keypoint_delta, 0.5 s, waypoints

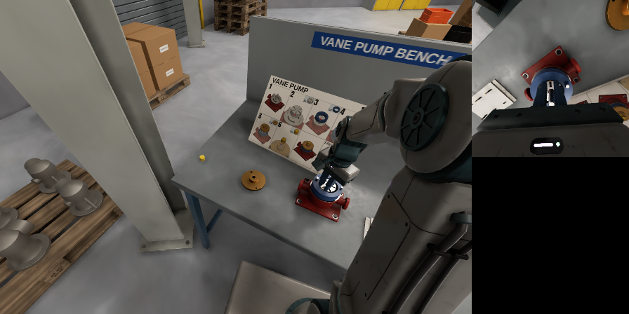R 292 546 380, 0 100 0, -52 0 86, 13. Base. Camera 1515, 0 74 68, 100 0 0

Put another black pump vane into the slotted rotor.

R530444469496500492505500507 B500500500
